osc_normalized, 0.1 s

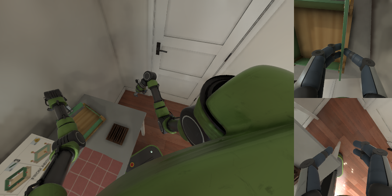R 571 -236 931, 23 0 -97, 9 -100 2, 50, tips 0 -34 146, 12 33 147, -12 33 147. L 712 345 919, -15 7 -99, 88 46 -10, 0, tips 0 8 144, 12 -9 147, -12 -9 146. Base. Camera 96 -34 1656, 47 -27 -84, -50 -87 0

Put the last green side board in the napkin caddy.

[0.000, 0.000, 0.000, 0.000, 0.000, 0.000, 0.20, 0.000, 0.000, 0.000, 0.000, 0.000, 0.000, 0.000, 0.000, 0.000, -0.004, -0.001, -0.002, 0.000, 0.000, 0.000, 1.00, 0.000, 0.000, 0.000, 0.000, 0.000, 0.000, 0.000, 0.000, 0.000, 0.000, 0.000, 0.000]
